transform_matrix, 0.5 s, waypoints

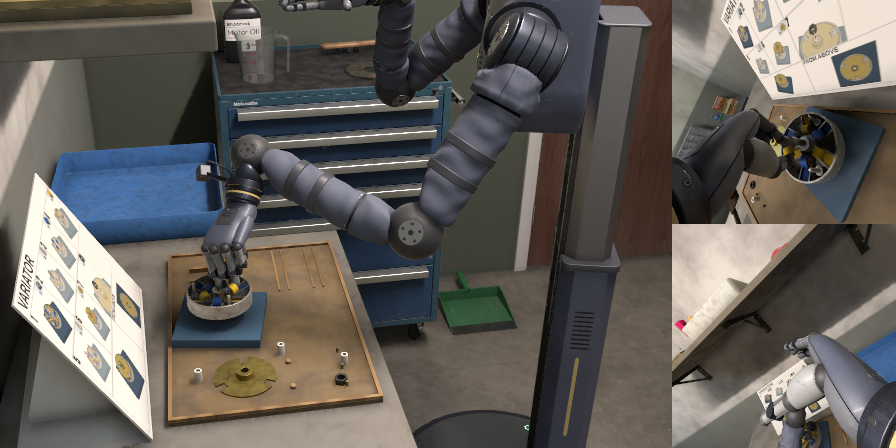R 426 53 1418, 21 97 -11, 96 -19 19, 96, tips 15 -12 123, 21 106 124, 4 106 125, -13 107 122, -28 104 102. L 539 350 1000, -17 13 -98, -41 -91 -5, 1, tips 15 -36 124, 16 -60 125, 7 -45 62, -10 -43 56, -22 -41 51. Camera 218 1548 1769, 10 -88 -47, -99 -11 0
right matrix: -0.163 0.964 0.211 0.426 0.144 -0.189 0.971 0.053 0.976 0.188 -0.108 1.418; gripper: 0.096; thumb: 0.015 -0.012 0.123; index: 0.021 0.106 0.124; middle: 0.004 0.106 0.125; ring: -0.013 0.107 0.122; little: -0.028 0.104 0.102
left matrix: 0.898 -0.406 -0.171 0.539 -0.389 -0.912 0.128 0.350 -0.208 -0.048 -0.977 1.000; gripper: 0.001; thumb: 0.015 -0.036 0.124; index: 0.016 -0.060 0.125; middle: 0.007 -0.045 0.062; ring: -0.010 -0.043 0.056; little: -0.022 -0.041 0.051

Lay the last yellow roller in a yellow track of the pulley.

right matrix: -0.163 0.964 0.211 0.426 0.144 -0.189 0.972 0.053 0.976 0.189 -0.108 1.418
left matrix: 0.898 -0.407 -0.169 0.539 -0.389 -0.912 0.127 0.350 -0.206 -0.048 -0.977 0.990; gripper: 0.000; thumb: 0.016 -0.047 0.121; index: 0.017 -0.049 0.122; little: -0.021 -0.040 0.052
